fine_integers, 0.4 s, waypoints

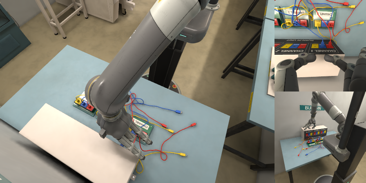R 685 12 243, 12 5 -99, 6 100 6, 22, tips 0 -24 158, 30 125 157, 0 22 160, -30 124 157. Base. Camera 778 135 839, -44 -20 -87, -43 90 1
68501,1197,24336,994,30232,888,2226,0,-2405,15799,3035,12462,15711,0,2151,15978,-3034,12448,15698,0,0,0

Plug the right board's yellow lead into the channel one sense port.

68488,1132,21935,648,30355,49,2264,0,-2459,15810,3034,12496,15683,0,2173,15990,-3034,12528,15692,-2,0,0
